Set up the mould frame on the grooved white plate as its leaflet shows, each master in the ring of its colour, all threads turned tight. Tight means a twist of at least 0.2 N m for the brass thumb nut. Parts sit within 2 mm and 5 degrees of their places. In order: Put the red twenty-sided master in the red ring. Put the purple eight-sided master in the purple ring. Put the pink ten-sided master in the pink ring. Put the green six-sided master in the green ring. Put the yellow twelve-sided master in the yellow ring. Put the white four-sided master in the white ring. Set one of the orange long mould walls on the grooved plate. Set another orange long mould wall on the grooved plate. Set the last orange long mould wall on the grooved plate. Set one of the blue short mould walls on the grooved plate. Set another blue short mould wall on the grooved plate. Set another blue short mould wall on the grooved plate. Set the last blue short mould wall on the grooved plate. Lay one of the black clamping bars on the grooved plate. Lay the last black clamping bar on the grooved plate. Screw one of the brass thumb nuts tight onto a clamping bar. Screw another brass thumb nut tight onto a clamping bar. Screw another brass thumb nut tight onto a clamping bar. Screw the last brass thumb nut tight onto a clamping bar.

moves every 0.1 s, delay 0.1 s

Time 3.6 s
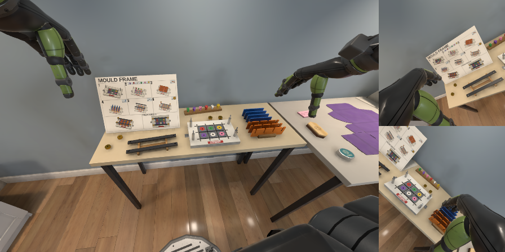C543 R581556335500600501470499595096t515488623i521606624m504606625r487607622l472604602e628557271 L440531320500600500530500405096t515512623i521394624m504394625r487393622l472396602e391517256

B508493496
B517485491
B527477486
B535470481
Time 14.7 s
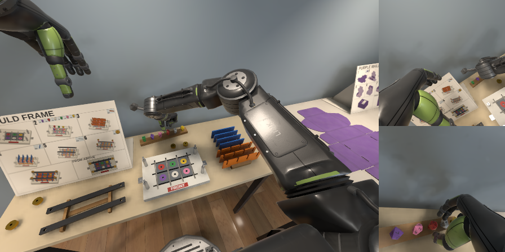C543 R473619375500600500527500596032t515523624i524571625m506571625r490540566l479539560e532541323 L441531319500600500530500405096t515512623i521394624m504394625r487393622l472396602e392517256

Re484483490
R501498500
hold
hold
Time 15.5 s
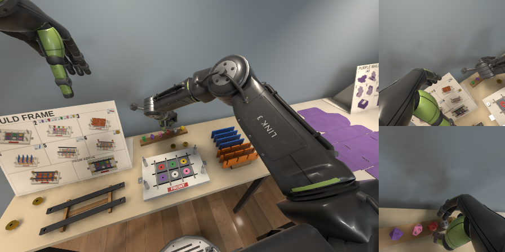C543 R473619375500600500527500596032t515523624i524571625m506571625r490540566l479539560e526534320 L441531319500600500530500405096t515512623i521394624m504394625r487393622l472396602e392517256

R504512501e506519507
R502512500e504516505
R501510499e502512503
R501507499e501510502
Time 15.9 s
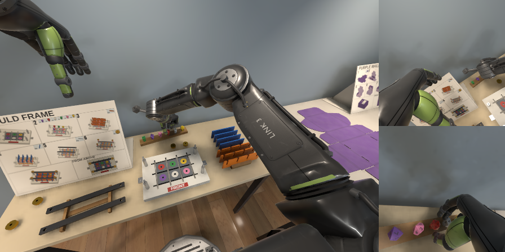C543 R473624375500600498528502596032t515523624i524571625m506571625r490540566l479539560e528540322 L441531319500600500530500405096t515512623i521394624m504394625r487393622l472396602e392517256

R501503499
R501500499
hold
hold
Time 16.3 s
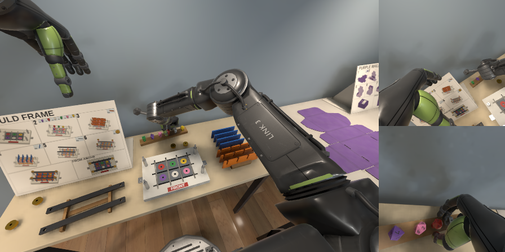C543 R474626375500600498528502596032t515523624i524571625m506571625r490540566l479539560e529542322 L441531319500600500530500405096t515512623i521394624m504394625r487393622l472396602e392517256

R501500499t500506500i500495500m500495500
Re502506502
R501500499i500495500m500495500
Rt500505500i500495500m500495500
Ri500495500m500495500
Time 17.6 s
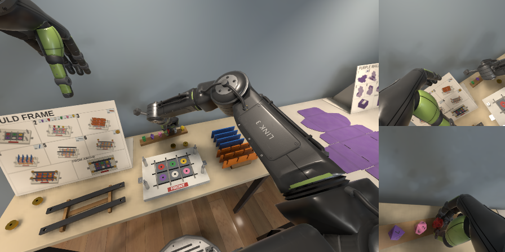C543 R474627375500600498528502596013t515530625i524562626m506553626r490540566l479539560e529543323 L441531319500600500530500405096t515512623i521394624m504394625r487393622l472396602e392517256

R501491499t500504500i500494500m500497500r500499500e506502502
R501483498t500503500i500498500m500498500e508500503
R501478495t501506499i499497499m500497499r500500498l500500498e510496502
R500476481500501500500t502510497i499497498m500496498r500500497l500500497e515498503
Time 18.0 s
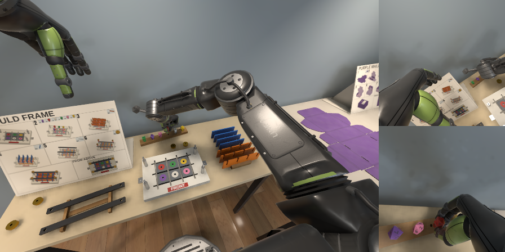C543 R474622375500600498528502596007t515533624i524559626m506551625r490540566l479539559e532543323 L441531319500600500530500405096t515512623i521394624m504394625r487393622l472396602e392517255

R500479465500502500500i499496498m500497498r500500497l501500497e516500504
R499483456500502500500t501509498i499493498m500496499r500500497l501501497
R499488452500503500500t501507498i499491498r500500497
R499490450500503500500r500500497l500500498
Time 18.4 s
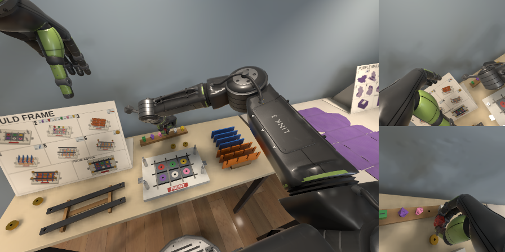C543 R473614359500600499530501595002t515537624i524560625m506547623r490540562l479540555e537541325 L441531319500600500530500405096t515512623i521394624m504394625r487393622l472396602e391517256

R499491449500503500500t501508497m500497499r500500497l500500498
R499491450500503500500t502509497l500500498e491489495
R499493451500503500500e487490494
R500500455500503500500m499498499r500501498l500501499e485496495
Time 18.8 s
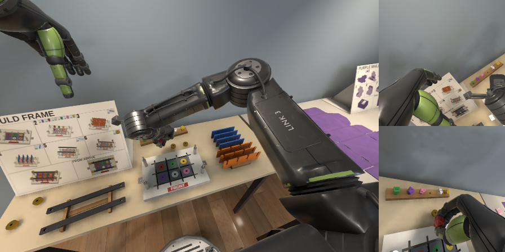C543 R472610338499600500534500594001t515536624i524559626m506546624r490540559l479540553e536536323 L440531319500600500530500405096t515512623i521394624m504394625r487393622l472396602e392517256

R500509461
R500514477499501500500t502508498l500501499
R501514492t501504499i498494498m500501500r499502499l500501499
R501509498t502505499r499502500l500501500
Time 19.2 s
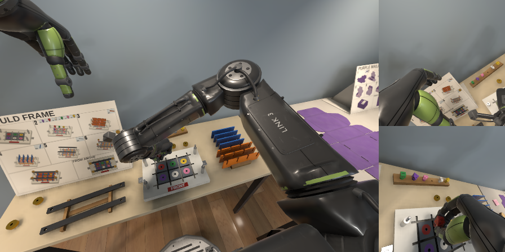C543 R472614325499600500537501593001t515536624i524559626m506546623r490540557l478541552e531537322 L441531320500600500530500405096t515512623i521394624m504394625r487393622l472396602e392517256

hold
Ri499494498
hold
hold
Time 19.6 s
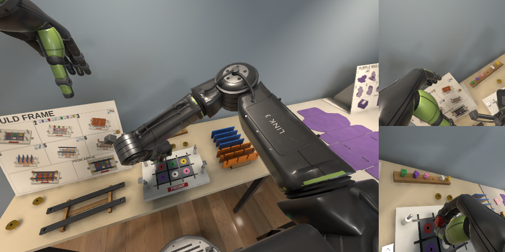C543 R472616325499600499537501593002t515535624i524559626m506547623r490542557l478542552e530538322 L441531319500600500530500405096t515512623i521394624m504394625r487393622l472396602e392517256

hold
R503508499503500504500
R505517498506500507500
R505518498504500505500
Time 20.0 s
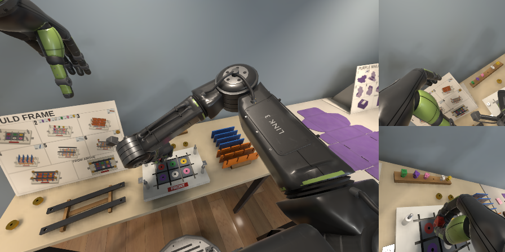C543 R472619325496600502537500593002t515535624i524559626m506547623r490542557l478542552e530539323 L441531319500600500530500405096t515512623i521394624m504394625r487393622l472396602e392517256

R502514499m500499500
R501509499
R501506499e499510501
R501504499e501513502
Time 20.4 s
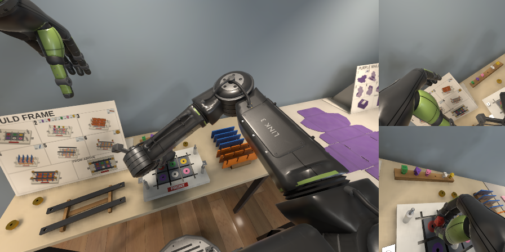C543 R473624325493600505537498593002t515535624i524559626m506546624r490542557l478542552e530543323 L440531319500600500530500405096t515512623i521394624m504394625r487393622l472396602e392517256

R501503500e502511502
R501502500e501507501
R501502499
hold
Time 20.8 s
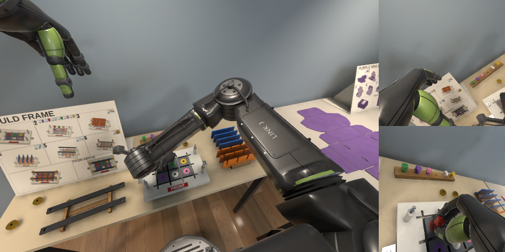C543 R473626325493600504537498593002t515535624i524559626m506546624r490542557l478542552e531548324 L440531319500600500530500405096t515512623i521394624m504394625r487393622l472396602e392517256

hold
hold
R501501500
R501503500t502507499
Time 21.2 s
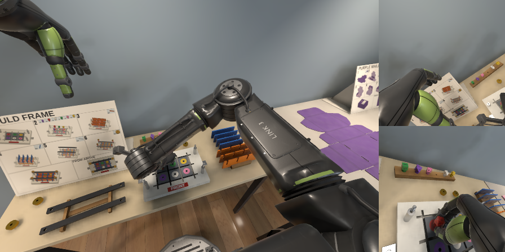C543 R473626325493600505537498593002t515535624i524559626m506546624r490542557l478542552e531548324 L440531319500600500530500405096t515512623i521394624m504394625r487393622l472396602e392517256

R501503499501500500500i499493498
R501503499t502507498r500501499
hold
hold
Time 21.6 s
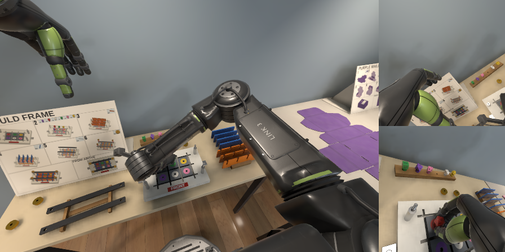C543 R473628325493600505537498593002t515536624i524559626m506546624r490543557l478542552e530549324 L441531319500600500530500405096t515512623i521394624m504394625r487393622l472396602e392517256

Rt502507498m500499499l500500499
R501500500t502508498i498492497m500498499
Rt502507498i498494498
Rt501502499i500498499m500499500l500500501
Rt500499500i500501500m500502500
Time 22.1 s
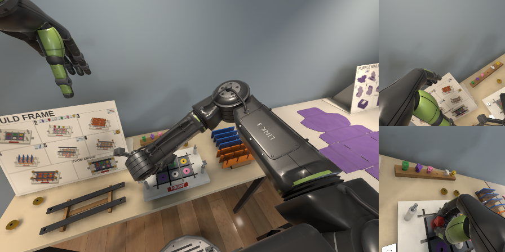C543 R473628325493600505537498593001t515536624i524559626m506546623r490543556l478542551e530549324 L440531320500600500530500405096t515512623i521394624m504394625r487393622l472396602e392517256

Rt500497500i500503500m500504500
Rt500495500i500505500m500506500
Rt500482500i500514499m500523501r500498503l501498502
Rt500478500r500499503l500499503
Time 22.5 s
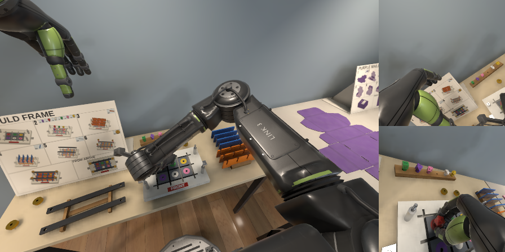C543 R473628325493600505537498593007t515534624i524562626m506549623r490543556l478542552e530549324 L440531320500600500530500405096t515512623i521394624m504394625r487393622l472396602e392517256

Rt500479500i499508500m500518502r500498506l501498505
Rm500508501r500499505l500500503
Rt500500501r500500504l500500503
Rt500504501i500499500m500503501r500500502l500500502
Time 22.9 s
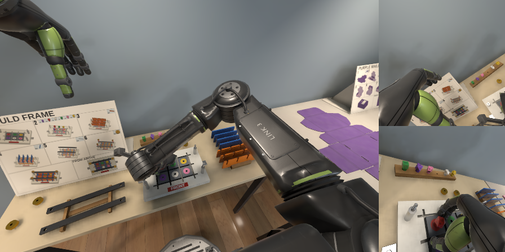C543 R473628325493600505537498593045t515512624i524574625m506571625r490541562l478540556e530549324 L441531319500600500530500405096t515512623i521394624m504394625r487393622l472396602e392517256

Rt500507500m500501500r500500503l501499503
Rt501511499i500497499m500498499r500499501l501499501
Rt501515498i500495499m500495499r500500497l501500498
Rt501513498i500495499r500500497
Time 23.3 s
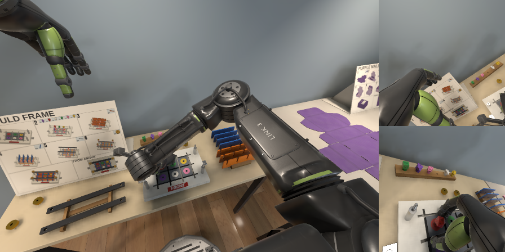C543 R473628325493600505537498593041t515517624i524573625m506572625r490540566l478539559e530549324 L440531320500600500530500405096t515512623i521394624m504394625r487393622l472396602e392517256

Rt500499501i500502501m500503501r500500502l500500501
Rt499494502i500504501r500500502l500500502
Rt499492502m500505501r500500502
Rt499494501r500500501
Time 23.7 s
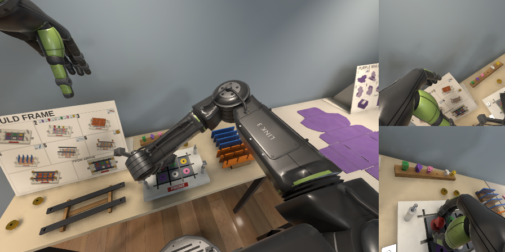C543 R473628325493600505537498593032t515524624i524572625m506571625r490540565l478539559e530549324 L441531320500600500530500405096t515512623i521394624m504394625r487393622l472396602e392517256

Rt500494500m500502500
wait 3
R501498499t499497501m501501501
R501492499
R501483500
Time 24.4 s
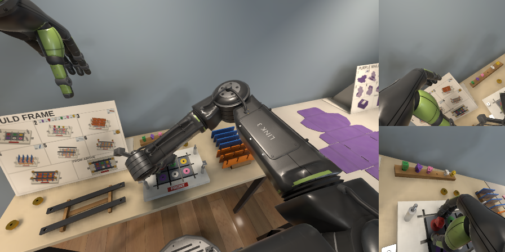C543 R473628325493600505537498593038t516520624i524573625m506574625r490540566l478539559e530549324 L440531319500600500530500405096t515512623i521394624m504394625r487393622l472396602e392517256

R499472505500497500500t500501500m500499500
R497466509500494500500t500503500m499499500e510477499
R498476507500495500500
hold
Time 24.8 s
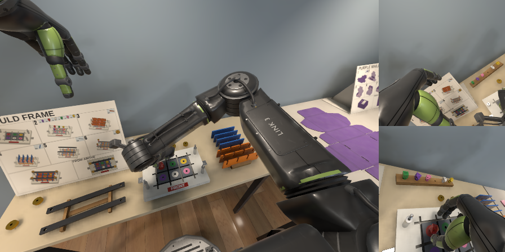C543 R472617327493600505533498595040t515518625i524573625m507574626r490540566l478539559e533542324 L440531319500600500530500405096t515512623i521394624m504394625r487393622l472396602e392517256

hold
hold
hold
R496498511500493499500t500507500i500495500m500494500
R491497522500485498500
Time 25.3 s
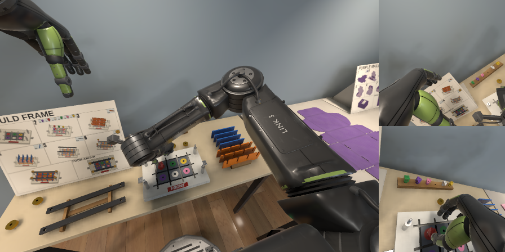C543 R472615328493600505531498595038t515520625i524573625m506573626r490540566l478539559e534541324 L440531319500600500530500405096t515512623i521394624m504394625r487393622l472396602e392517256

R490497527500482498500i500495500m500495500
R490497526500482498500t500506498i500497499m500497499
R490497526500482499500t500500499i500499500m500499500e508497501
R489496526500481499500
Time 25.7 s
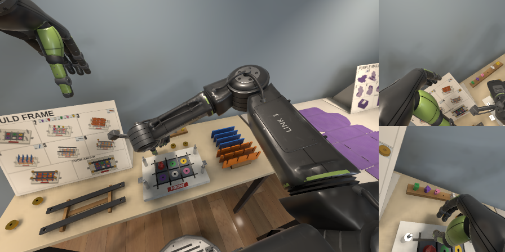C543 R467615338496600503507498600024t515528625i524567625m506567625r490540566l478540559e538540325 L440531319500600500530500405096t515512623i521394624m504394625r487393622l472396602e392517256

R489496526500481499500
R490497526500482499500
R490497526500482499500
R489497526500482499500
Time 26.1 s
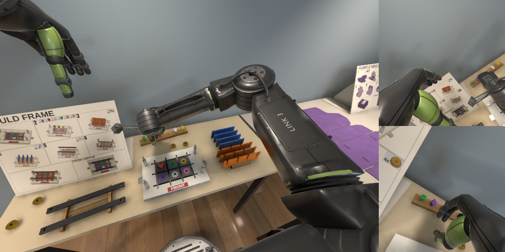C543 R462614350498600501478498598025t515527624i524567626m506567626r490540566l478540559e541541325 L441531319500600500530500405096t515512623i521394624m504394625r487393622l472396602e392517256

R489497526499482500500e500505501
R489497526499482500500
R490503524500483499500
R492510521500485499500
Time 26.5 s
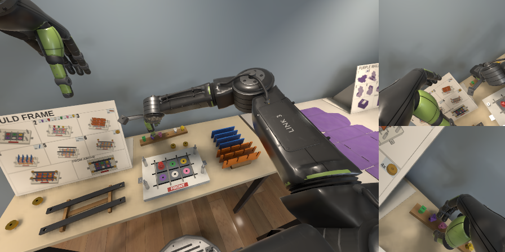C543 R457613362499600500452500588025t515527624i524567626m506567626r490540566l478540559e542543326 L440531319500600500530500405096t515512623i521394624m504394625r487393622l472396602e392517256

R495515512499491500500
R498516503
R500509499
hold
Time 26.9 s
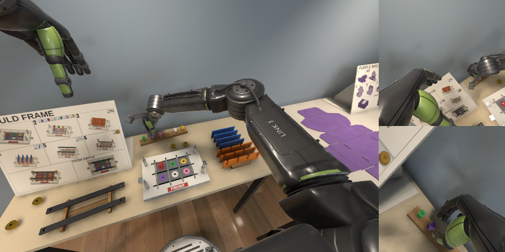C543 R454619368501600498440502580025t515527624i524567626m506567626r490540566l478540559e539550326 L441531319500600500530500405096t515512623i521394624m504394625r487393622l472396602e392517255

R502499499
hold
hold
hold
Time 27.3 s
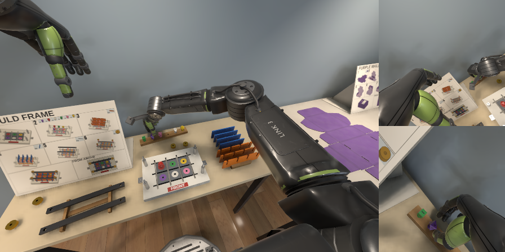C543 R454619368500600499440501580025t515527624i524567626m506567626r490540566l478540559e539550326 L441531319500600500530500405096t515512623i521394624m504394625r487393622l472396602e392517256

R500504501
R499508502
R499511501
R500511500500500499500
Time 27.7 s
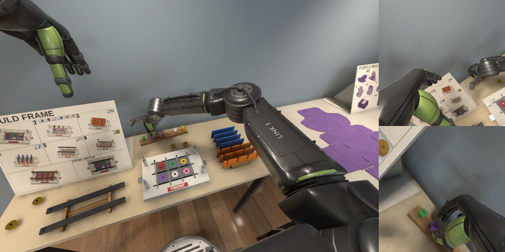C543 R454622369500600499440501580025t515527624i524567626m506567626r490540566l478540559e538552326 L441531319500600500530500405096t515512623i521394624m504394625r487393622l472396602e392517256

R501510499
R501507499e497502499
hold
hold
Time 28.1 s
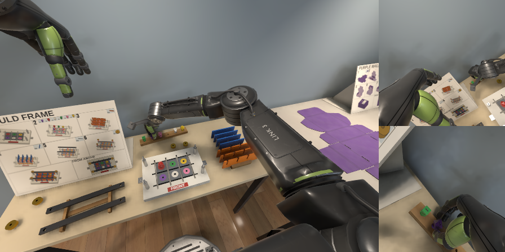C543 R454626369501600498440502580025t515527624i524567626m506567626r490540566l478540559e537554326 L441531319500600500530500405096t515512623i521394624m504394625r487393622l472396602e392517255

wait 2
R501500500t500504501i500495500m500494500
hold
R501500499t500505500i500494500m500494500
Rt500501500i500494500m500494500
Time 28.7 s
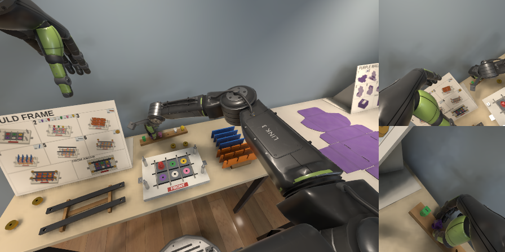C543 R453627369501600498440502580019t515529625i524564626m506562626r490540566l478540559e537554326 L441531319500600500530500405096t515512623i521394624m504394625r487393622l472396602e392517256

Ri500494500m500494500
Ri500499499m500494499
Rt500501499m500494499
Rt501506498i500497499m500499499
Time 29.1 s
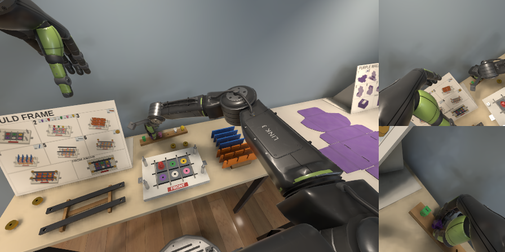C543 R454627369501600498440502580013t515529625i524559626m506555626r490540566l478540559e537554326 L441531319500600500530500405096t515512623i521394624m504394625r487393622l472396602e392517256

Rt501511497i499494499m500499498r500500498l501500499
Rt501512498i499493499m500499499r500500497l501500497
Rt501510498m500497499
Rr500500497l500500498
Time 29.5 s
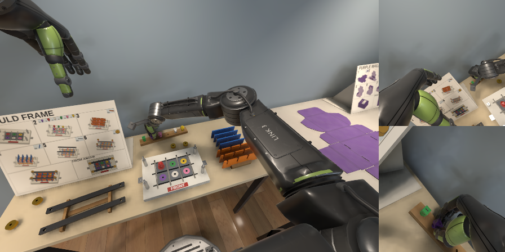C543 R454627369501600498440502580010t514532624i524559626m506554624r490540564l479540558e537554326 L441531319500600500530500405096t515512623i521394624m504394625r487393622l472396602e392517256

R500495499r500500497l500500498
R501489499i498493498l500500498
R502479497r500500497l501501498
R504473491
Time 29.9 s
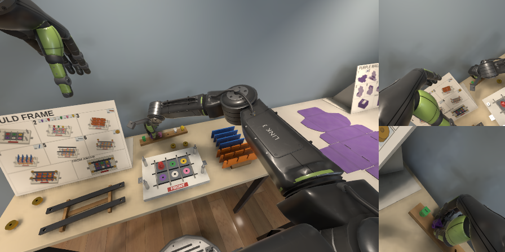C543 R454625369501600498440502580009t514532625i524559626m506554625r490540561l479540555e537553326 L441531319500600500530500405096t515512623i521394624m504394625r487393622l472396602e392517255

R510475475500501501500t503509497r500501497l500501498
R517482459500502501500i499493497l500500498e522477501
R521487451500502500500t503510497i499492497l500500498e522476499
R522490449500502500500t502511497r500501499l500501499
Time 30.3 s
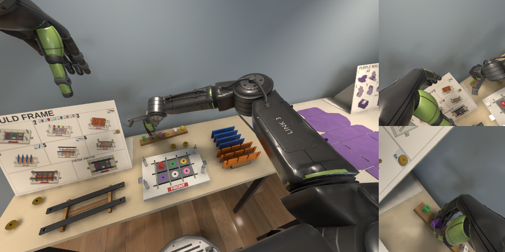C543 R457615358500600499441501581008t514532624i524558626m506553624r490541558l479541552e545544326 L441531319500600500530500405096t515512623i521394624m504394625r487393622l472396602e392517255

R521492449500503499500i498491497l500501499
R520491449500503499500r499501499
R520491449499502500500t503511497r499501499e509488497
R521493449499502500500e506488497
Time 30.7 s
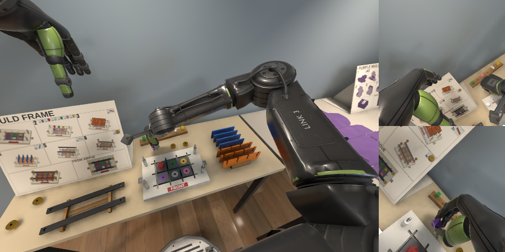C543 R466611337500600500445500583008t514533624i524558626m506553624r490542557l478542551e552538326 L440531319500600500530500405096t515512623i521394624m504394625r487393622l472396602e392517256

R520499452500502499500e501494499
R517506457500502500500e495501500
R510514474
R504517490
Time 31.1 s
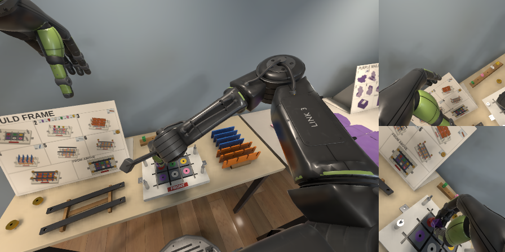C543 R475611316500600500447500585008t514533624i524558626m506553624r490542556l478542551e553535325 L440531320500600500530500405096t515512623i521394624m504394625r487393622l472396602e392517256

R501511497499500499500
R501503499
hold
hold
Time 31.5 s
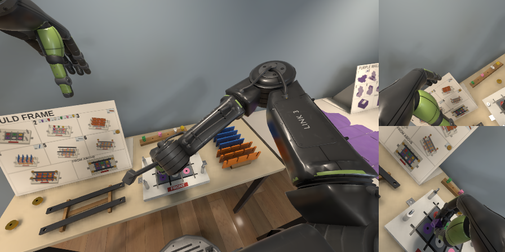C543 R475616314500600499448501585008t514533624i524558626m506553624r490542556l478542551e551538326 L440531320500600500530500405096t515512623i521394624m504394625r487393622l472396602e392517256

R501499499499502499500
R501499500499504498500t504510497i498490496m500499500r500501499
R500499500498508497500
R500499500498512496500
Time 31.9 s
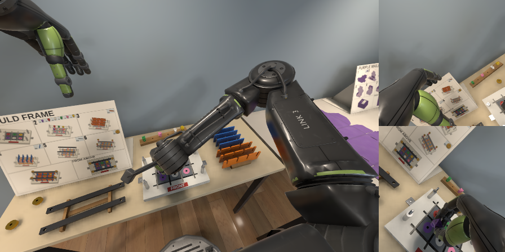C543 R476616314502600498450503587008t514533624i524558626m506553624r490542556l478542551e550538326 L440531319500600500530500405096t515512623i521394624m504394625r487393622l472396602e392517256

R501499499497513495500
R501499499497512495500
R501499500498509496500e489496498
R501499499499506498500
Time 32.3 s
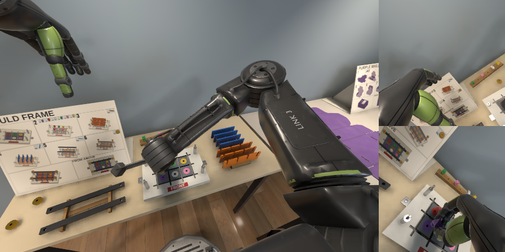C543 R476616314508599493468509594008t515532624i524558625m506552625r490543556l478542551e545538325 L440531320500600500530500405096t515512623i521394624m504394625r487393622l472396602e392517256

R501498500500503499500
R501499499
Rm500501500
hold
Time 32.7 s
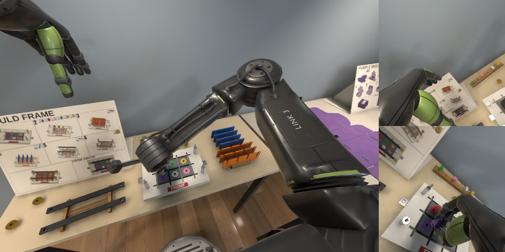C543 R476616314510599491473511596008t515532624i524558625m506552625r490543556l478542551e543537325 L440531319500600500530500405096t515512623i521394624m504394625r487393622l472396602e392517256

hold
R501503500500500498500
R501507500499500497500
R501510500
R501511500
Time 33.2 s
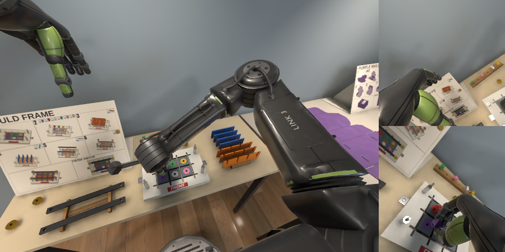C543 R476618314512599491473512596008t515532624i524558625m506553624r490543556l478542551e541538325 L440531319500600500530500405096t515512623i521394624m504394625r487393622l472396602e392517256

R501509499
R501506499
R501504499
R501503500
